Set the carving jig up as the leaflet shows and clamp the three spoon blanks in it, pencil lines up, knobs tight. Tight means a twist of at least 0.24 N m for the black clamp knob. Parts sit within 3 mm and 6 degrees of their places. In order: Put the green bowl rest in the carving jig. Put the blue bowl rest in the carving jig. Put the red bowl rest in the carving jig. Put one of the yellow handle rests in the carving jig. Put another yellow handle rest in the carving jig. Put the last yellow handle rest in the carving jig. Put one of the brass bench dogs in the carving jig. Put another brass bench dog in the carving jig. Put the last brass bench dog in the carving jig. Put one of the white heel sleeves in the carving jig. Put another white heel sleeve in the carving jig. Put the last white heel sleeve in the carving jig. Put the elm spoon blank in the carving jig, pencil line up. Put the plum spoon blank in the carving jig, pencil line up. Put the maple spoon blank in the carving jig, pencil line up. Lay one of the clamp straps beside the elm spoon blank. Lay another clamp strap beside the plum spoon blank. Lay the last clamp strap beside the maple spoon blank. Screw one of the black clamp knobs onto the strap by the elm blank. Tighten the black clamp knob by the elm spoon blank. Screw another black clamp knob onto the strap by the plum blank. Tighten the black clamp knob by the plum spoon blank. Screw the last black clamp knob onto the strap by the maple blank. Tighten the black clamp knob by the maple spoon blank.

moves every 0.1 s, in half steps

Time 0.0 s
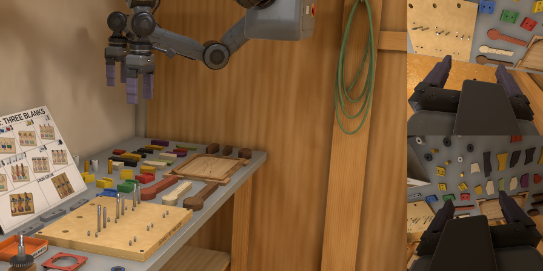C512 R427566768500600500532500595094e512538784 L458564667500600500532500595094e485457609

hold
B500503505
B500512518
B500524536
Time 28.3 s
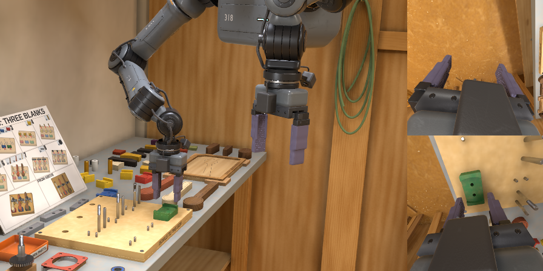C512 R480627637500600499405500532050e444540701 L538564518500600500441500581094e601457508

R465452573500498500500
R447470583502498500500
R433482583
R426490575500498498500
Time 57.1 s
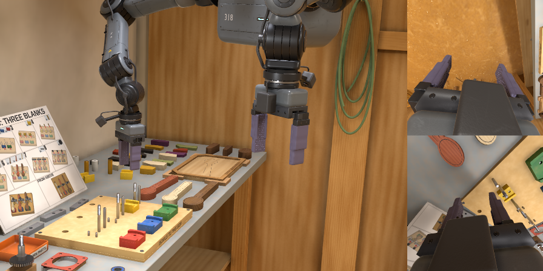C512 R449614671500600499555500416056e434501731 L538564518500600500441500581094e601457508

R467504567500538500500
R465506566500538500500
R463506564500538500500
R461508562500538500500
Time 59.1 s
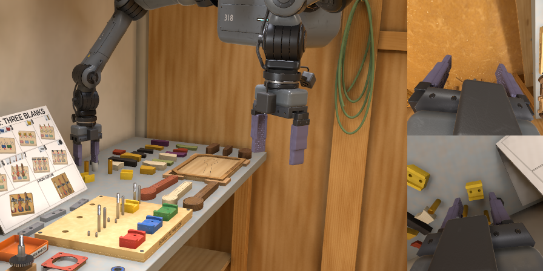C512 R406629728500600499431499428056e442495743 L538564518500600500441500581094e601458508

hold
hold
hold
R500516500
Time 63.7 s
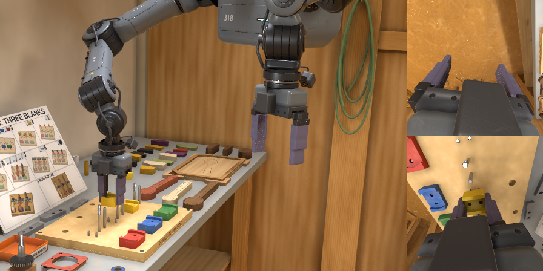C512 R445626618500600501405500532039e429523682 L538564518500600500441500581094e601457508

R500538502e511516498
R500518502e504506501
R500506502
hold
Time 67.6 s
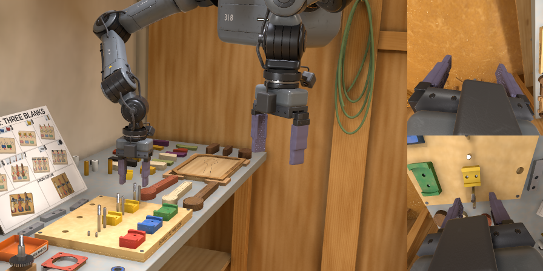C512 R456622655500600500402500521056e431515716 L538564518500600500441500581094e601457508

R504496603500494500500
R502498606500492500500
R498498606500492500500
R492500604500492500500
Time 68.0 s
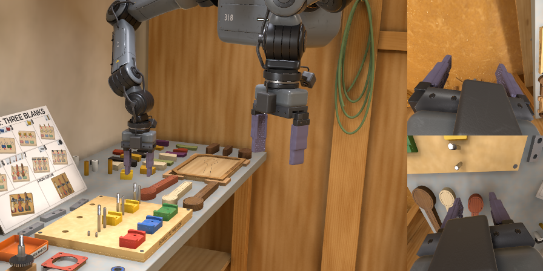C512 R456621678500600500401500516056e438504735 L538564518500600500441500581094e601457508

R490502604500492500500
R486502603500494500500
R482502602500494500500
R480504602500492500500
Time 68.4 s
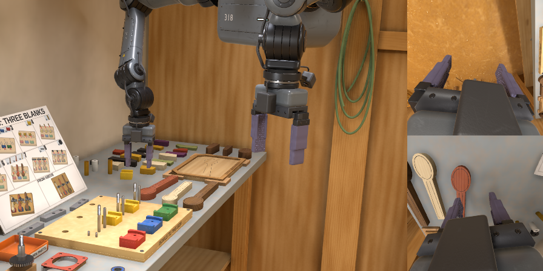C512 R453621701500600500401500511056e446492748 L538564518500600500441500581094e601457508

R476506601500492500500
R472506601500494500500
R470508600500494500500
R466510599500492500500
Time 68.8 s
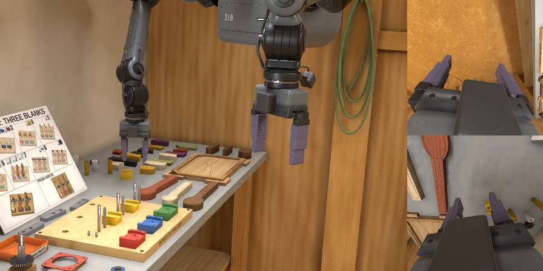C512 R447623723500600500400500505056e452484753 L538564518500600500441500581094e601457508

R465512595500492500500
R465516585500494502500
R470522570500494502500
R480526541500496500500
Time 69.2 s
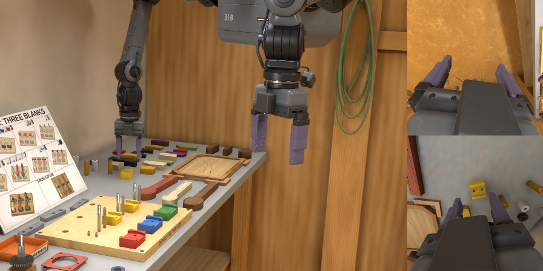C512 R440627742499600500400499500056e452483754 L538564518500600500441500581094e601457508

R491526517
R497516504
hold
R500500500
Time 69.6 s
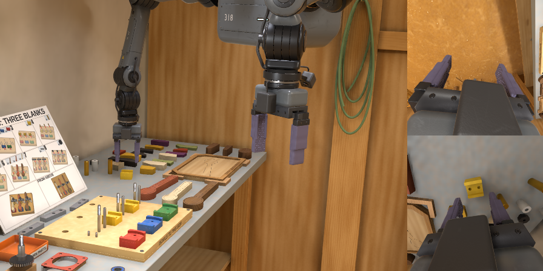C512 R439630744500600500400500499056e451486753 L538564518500600500441500581094e601457508

hold
R500502498
R500516500
R500532500
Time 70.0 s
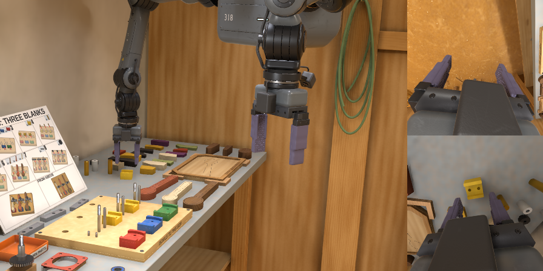C512 R439633744500600500400500499056e451487752 L538564518500600500441500581094e601457508

R502546500
R502552500
R500542500e482536476
R500526500e485524481
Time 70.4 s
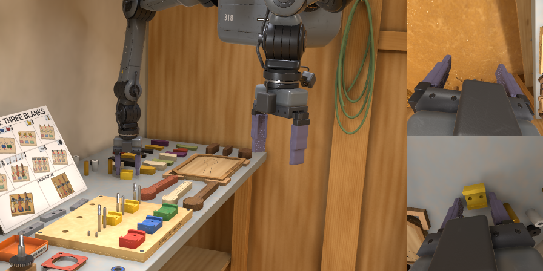C512 R439642744500600500400500499056e447497748 L538564518500600500441500581094e601457508

R496512499e495512493
hold
hold
R498498500500500500460
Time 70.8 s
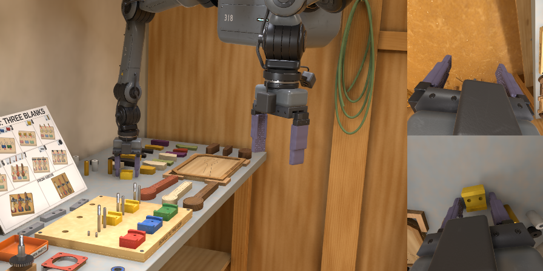C512 R439643744500600500400500499056e447498747 L538564518500600500441500581094e601458508

R498500500500500500460
R500500500500500500460
hold
hold
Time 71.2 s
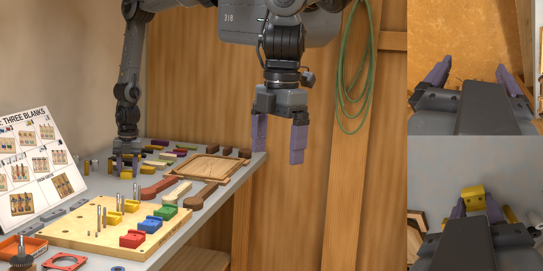C512 R439643744500600500400500499040e447498747 L538564518500600500441500581094e601458508

R500500500500500500460
R500496500500500500490
R500480500500500500490
R499458496500500500490
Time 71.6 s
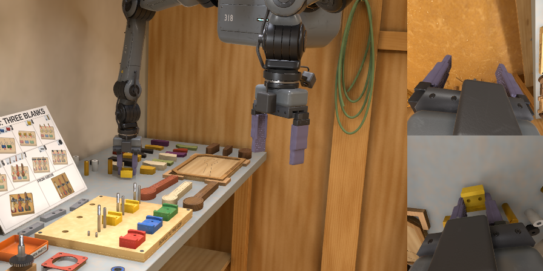C512 R439640744500600500400500499040e447496748 L538564518500600500441500581094e601458508

R499444475500502500500
R500442447500504500500
R500452418500506500500
R499464400500506500500
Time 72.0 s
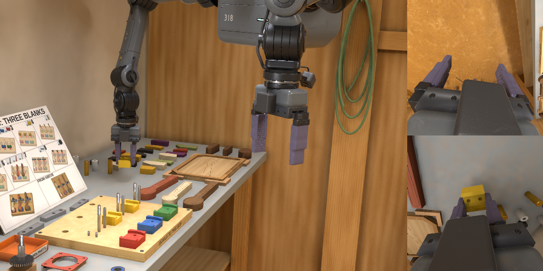C512 R439628730499600500400499503040e450487752 L538564518500600500441500581094e601458508

R498474394500506498500
R499476392500508498500
R499478390500508500500
R499480390500506500500
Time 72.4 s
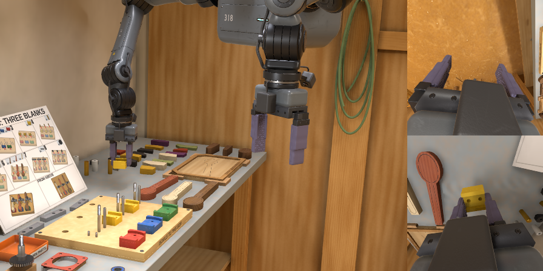C512 R438623706499600500400499508040e447490749 L538564518500600500441500581094e601457508

R499482390500506500500
R499482392500508500500
R499482392500508500500e461536448
R499482390498506500500e457534437
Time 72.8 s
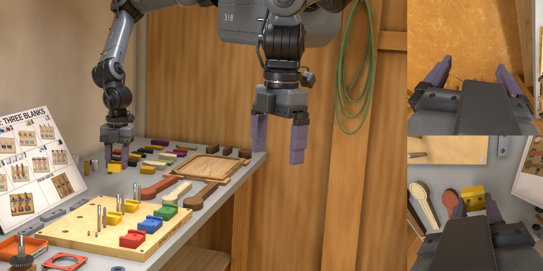C512 R438619682499600500401499513040e439498740 L538564518500600500441500581094e601457508

R499484390500506500500
R499486390500508500500
R499488390500508500500
R499488392500506498500
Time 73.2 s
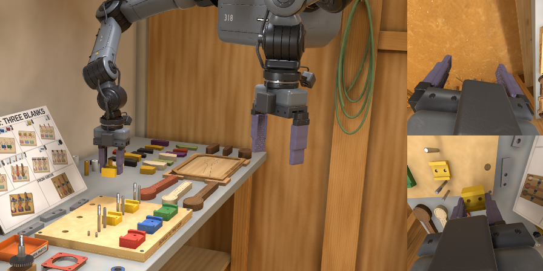C512 R438616658499600500402500519040e431506723 L538564518500600500441500581094e601457508

R499488390500506500500
R499488390500508500500
R499488390500508500500e480520394
R497490389500506500500
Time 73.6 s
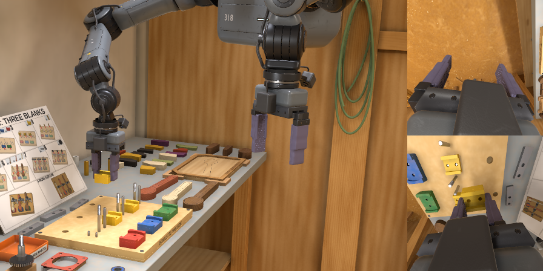C512 R437613633500600500403500524040e425512702 L538564518500600500441500581094e601457508

R499492390500506500500
R501494390500508500500
R499496388500508500500
R499502392500506500500
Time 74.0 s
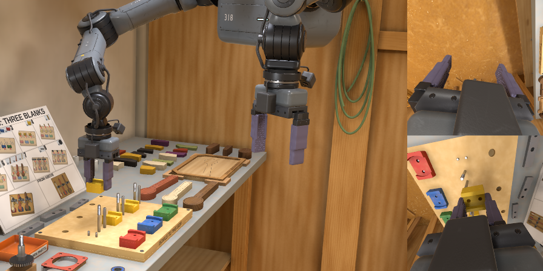C512 R437613609500600500404500530040e425516679 L538564518500600500441500581094e601457508

R498520404500506502500
R499542422500506502500
R500566457
R501578486e526528472
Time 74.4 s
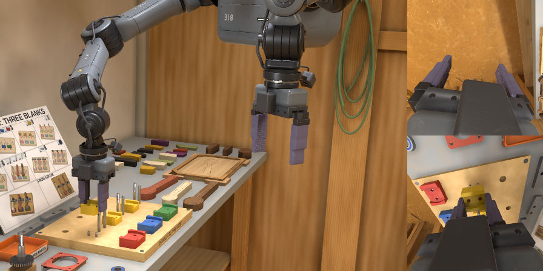C512 R437623595500600501405500533040e431521661 L538564518500600500441500581094e601457508

R500566502
R500544502
R497522504
hold
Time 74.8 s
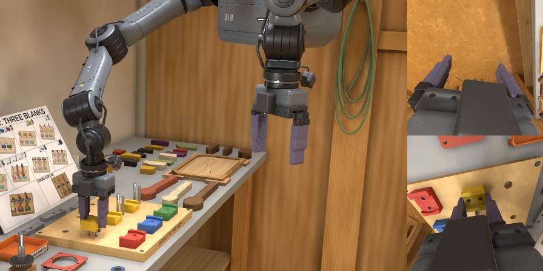C512 R437631595499600500405499532040e435524659 L538564518500600500441500581094e601457508

hold
hold
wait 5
R504504501
R506510501
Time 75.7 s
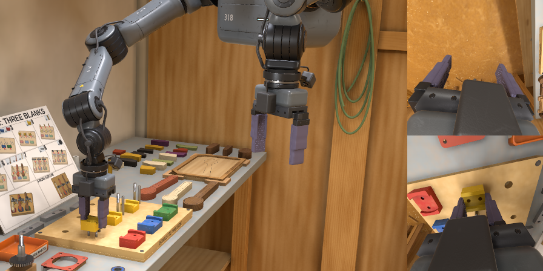C512 R437632596499600500405499532040e435525659 L538564518500600500441500581094e601457508

R504512501
R500512498
R498512498
R500514500
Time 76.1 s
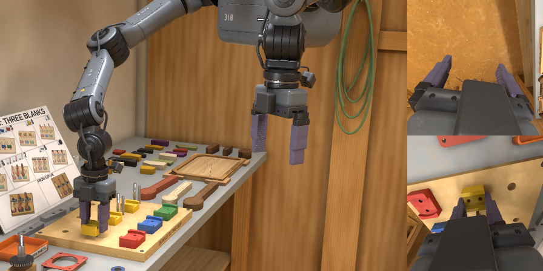C512 R438635595499600500405499532040e436526658 L538564518500600500441500581094e601457508

R500514502
R500514502
R500510500
hold
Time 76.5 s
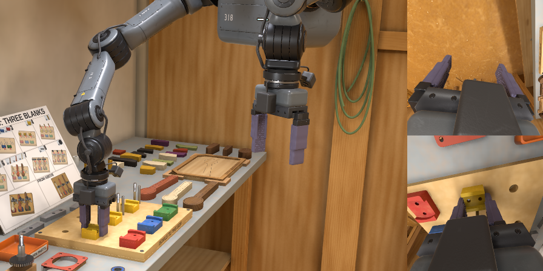C512 R438637596499600500405499532040e437527658 L538564518500600500441500581094e601457508

hold
R500502500500498500514
R500502500500498500506
R500502500500500500500
hold
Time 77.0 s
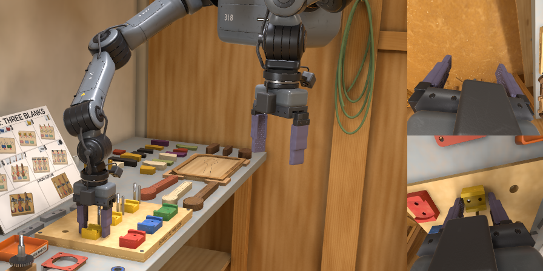C512 R438637596500600500405500532054e437527658 L538564518500600500441500581094e601457508

R500488500
R500468500
R503444507
R508426522
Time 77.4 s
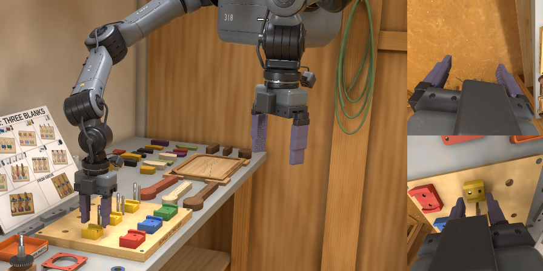C512 R438628597499600500405499532046e434525660 L538564518500600500441500581094e601457508

R513430547e462468558
R522448578e466474579
R523466600500500498486e473480595
R524478609
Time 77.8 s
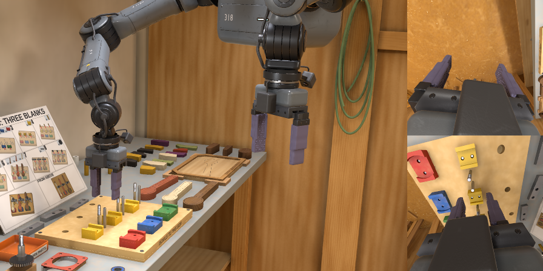C512 R442618611499600499405500532046e427519677 L538564518500600500441500581094e601457508

R517484609
R513488611
R509490612
R507492611
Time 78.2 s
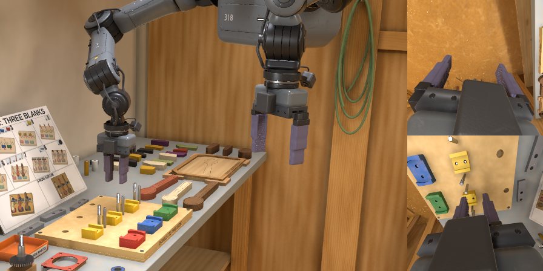C512 R445615639500600499405500532032e426515700 L538564518500600500441500581094e601457508

R502494613
R501496612
R495496611e526452597
R493498611
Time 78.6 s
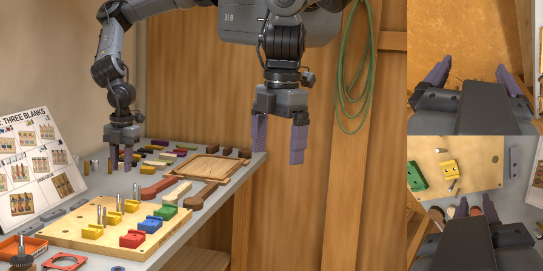C512 R445614663500600500405500532032e431506723 L538564518500600500441500581094e601457508

R489498610
R489500610
R485500609
R483500609
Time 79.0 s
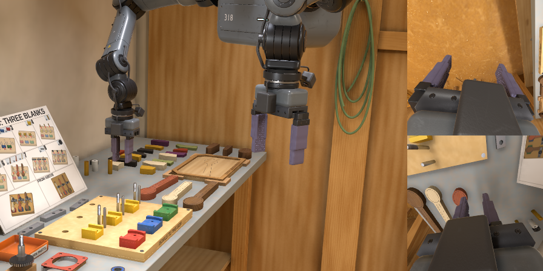C512 R442614688500600500405500532032e441495742 L538564518500600500441500581094e601457508

R481502610
R477504610
R475504607
R473504607
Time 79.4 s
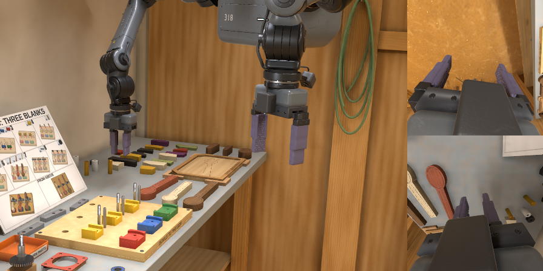C512 R437615712500600500405500532032e450484752 L538564518500600500441500581094e601457508

R471506606500502502500
R469508606
R467510606
R463510605
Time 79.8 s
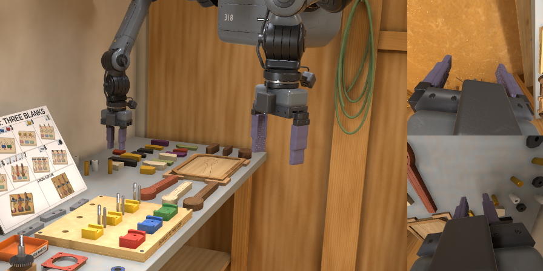C512 R430616735499600500405500533032e454479755 L538564518500600500441500581094e601457508

R462514599
R464518589
R474522562
R485526534
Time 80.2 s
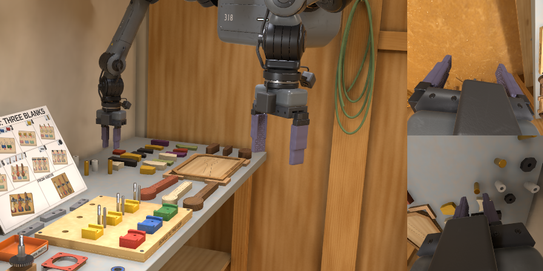C512 R423621752500600499405500533032e453481755 L538564518500600500441500581094e601457508

R494524511
hold
hold
hold
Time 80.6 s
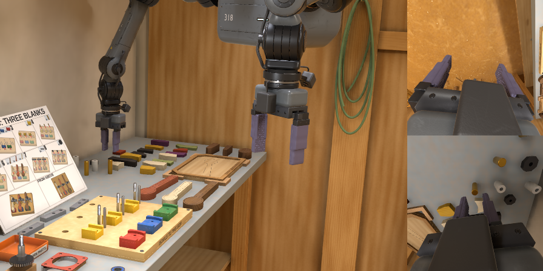C512 R423623752499600500405500533032e452483754 L538564518500600500441500581094e601457508

R500516500
R500536500
R502550498
R500554498
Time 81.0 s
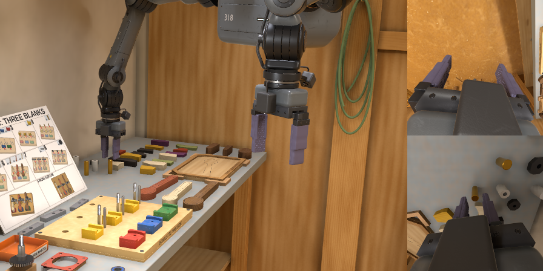C512 R423631752499600499405500533032e449489751 L538564518500600500441500581094e601457508

R500544500
R500528500
R500514502
R500504500
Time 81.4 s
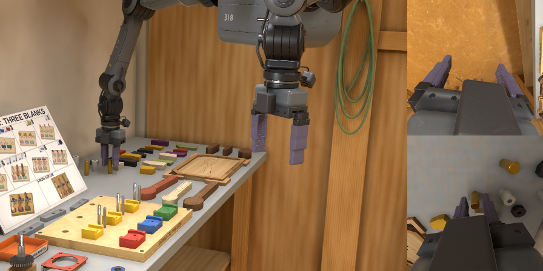C512 R423637752499600500405500533032e447495748 L538564518500600500441500581094e601457508

hold
R498498500500500500468
R500500500
hold
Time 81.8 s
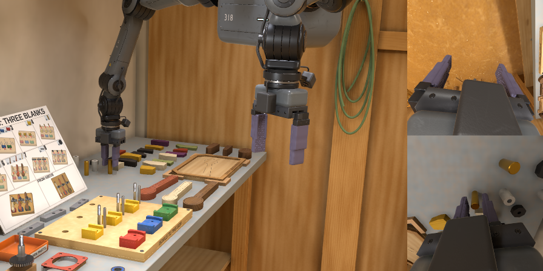C512 R423637752499600500405500533022e447495748 L538564518500600500441500581094e601457508

hold
hold
hold
R500496500
R500480500
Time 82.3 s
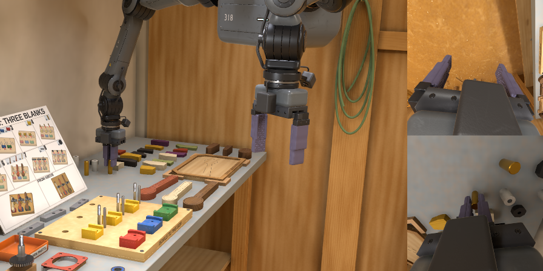C512 R423637752500600500405500533015e447495748 L538564518500600500441500581094e601457508

R499462496
R500456467
R501458433
R502466409
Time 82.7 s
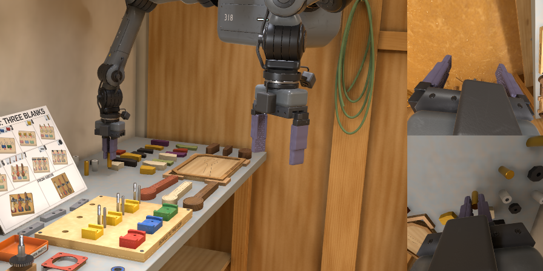C512 R423628745499600500405499533015e450487751 L538564518500600500441500581094e601457508

R501474398
R504482395
R502486394
R502488394
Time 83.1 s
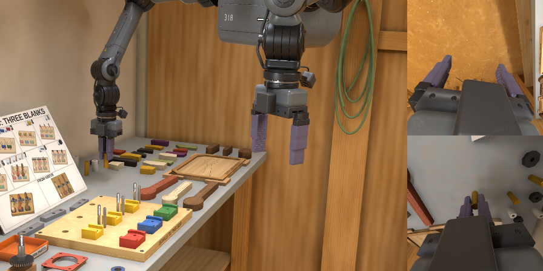C512 R424623722499600500405499533015e448488750 L538564518500600500441500581094e601457508

R502488394
R503492393e468528465
R503494393e463528458
R501494392e463532452
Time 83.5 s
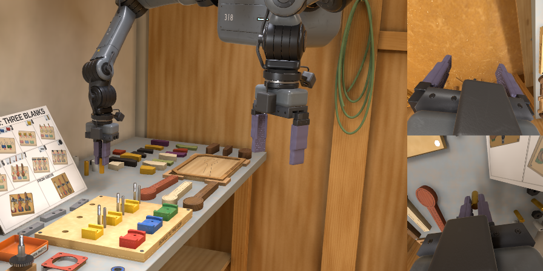C512 R424621698499600500406499533015e442493743 L538564518500600500441500581094e601457508

R506496397
R502498394
R503500393
R503504393
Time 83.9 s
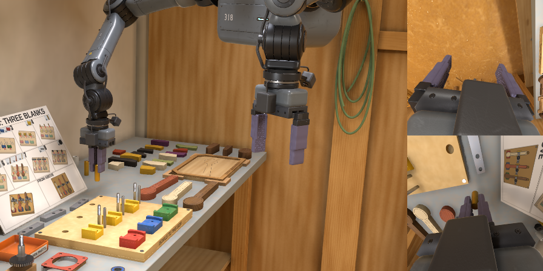C512 R425621675499600500405500533015e434502731 L538564518500600500441500581094e601457508

R502508396
R502516407e473536421
R503524423e480532427
R501528455
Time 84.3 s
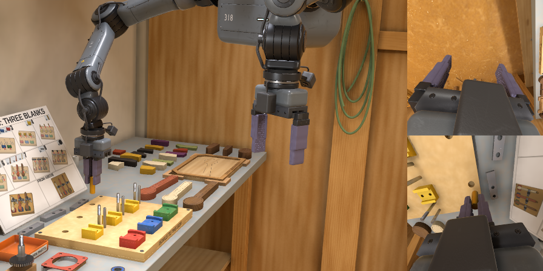C512 R425624655499600500406500533015e428510714 L538564518500600500441500581094e601457508

R503528486
R502518500
hold
hold
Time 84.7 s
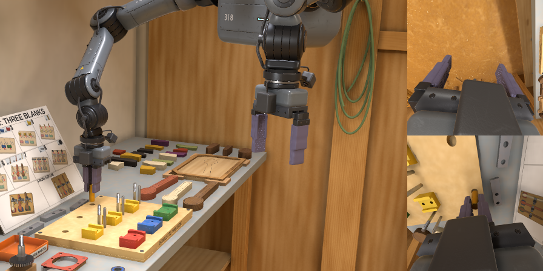C512 R425628653499600500405500533015e428512711 L538564518500600500441500581094e601457508

hold
R500504502
R502508500
R502510500
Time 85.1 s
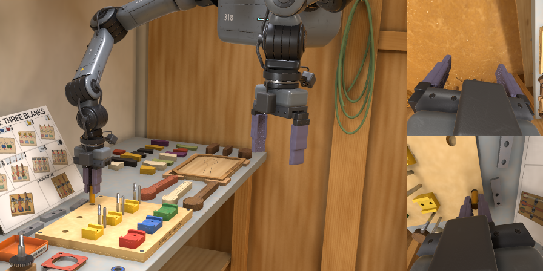C512 R426629653500600500405500533015e428513711 L538564518500600500441500581094e601457508

R500512500
R500514502
R500512500
R500514500
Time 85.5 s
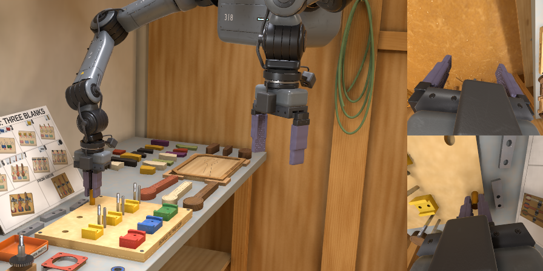C512 R425632653500600499405500533015e429514711 L538564518500600500441500581094e601457508

R500516500
R500514500
R500510500
R498506500
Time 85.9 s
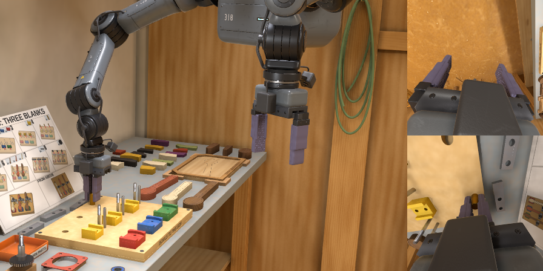C512 R426635653500600500405500533015e429516709 L538564518500600500441500581094e601457508

hold
hold
R500502500500500500514
R500502500500500500507
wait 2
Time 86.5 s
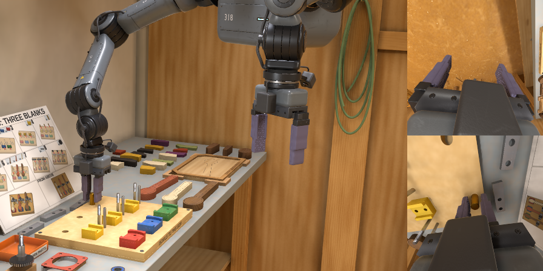C512 R425635653500600500406500533029e429516709 L538564518500600500441500581094e601457508

R500488500
R500468500
R500446508
R508430524
